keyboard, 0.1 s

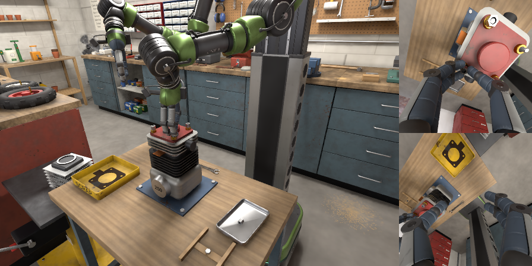R -282 164 833, 0 100 0, -28 0 96, 70, tips 0 -45 145, 12 43 147, -12 43 146. L -90 291 626, -5 100 2, 25 0 97, 3, tips 0 11 146, 12 -9 147, -12 -9 147. Base. Camera 549, -2 44 90, 100 4 0

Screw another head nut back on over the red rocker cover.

L> q5 z5 thumb 0 1 0 index 0 -2 0 middle 0 -1 0
